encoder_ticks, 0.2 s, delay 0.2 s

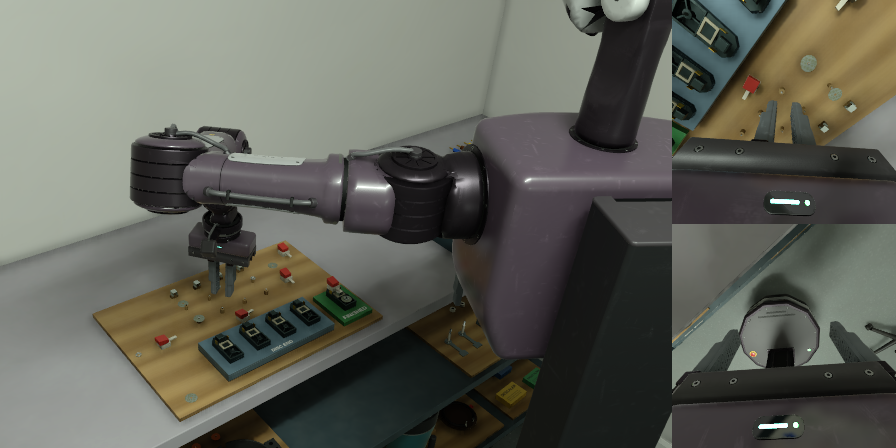R joints -4 2 -29 115 -1 -110 29, 370 -58 41, 0 0 -100, 0 -100 0, 110. L joints 91 81 -111 99 -70 -3 87, 399 449 58, 0 0 -100, 36 93 0, 17. Torso joints 746. Base. Camera -682 472 888, 83 -17 -53, -15 -99 8
1999,2072,1722,3355,2040,796,2382,110,3087,2965,783,3174,1247,2015,3034,17,746,0,0,2048

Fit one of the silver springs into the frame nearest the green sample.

1999,2072,1720,3359,2040,792,2384,110,3120,2783,704,2966,1293,2109,2651,17,744,0,0,2048
